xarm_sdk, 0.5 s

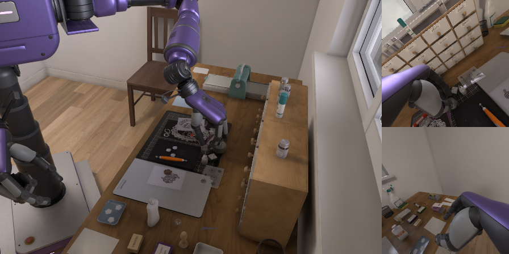R 619 76 921, 36 64 -68, 85 -52 -3, 37, tips 27 38 218, 26 126 219, 11 76 130, -17 70 116, -37 68 104. L 535 715 814, 3 -1 -100, -71 -70 -1, 14, tips 26 -62 217, 41 -102 219, 11 -102 219, -17 -70 115, -37 -68 103. Camera 1391 147 1684, -69 39 -61, 47 88 4
right.set_servo_cartesian([618.9, 76.1, 920.6, -177.1, -46.9, 56.6])
right.set_gripper_position(185)
right.move_thumb(26.7, 38.2, 217.7)
right.move_index(26.4, 126.3, 218.9)
right.move_middle(11.1, 75.7, 129.6)
right.move_ring(-17.2, 70.3, 115.7)
right.move_little(-37.2, 68.2, 104.2)
left.set_servo_cartesian([535.4, 714.6, 814.1, -179.3, -1.5, -45.6])
left.set_gripper_position(70)
left.move_thumb(26.5, -62.1, 217.0)
left.move_index(41.4, -102.0, 219.2)
left.move_middle(10.8, -102.3, 218.8)
left.move_ring(-17.2, -70.3, 114.5)
left.move_little(-37.1, -68.3, 103.4)

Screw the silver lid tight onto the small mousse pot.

right.set_servo_cartesian([619.3, 76.1, 920.3, -177.1, -46.9, 56.7])
right.set_gripper_position(186)
right.move_thumb(26.6, 38.4, 217.7)
right.move_index(26.1, 126.1, 218.8)
right.move_middle(11.0, 75.9, 129.7)
right.move_ring(-17.2, 70.2, 115.7)
right.move_little(-36.8, 68.3, 104.2)
left.set_servo_cartesian([534.5, 714.1, 812.3, -179.9, -0.1, 2.5])
left.set_gripper_position(18)
left.move_thumb(27.0, -69.4, 215.3)
left.move_index(40.2, -97.7, 218.1)
left.move_middle(10.8, -98.3, 217.4)
left.move_ring(-17.1, -70.6, 109.2)
left.move_little(-36.8, -69.7, 98.6)
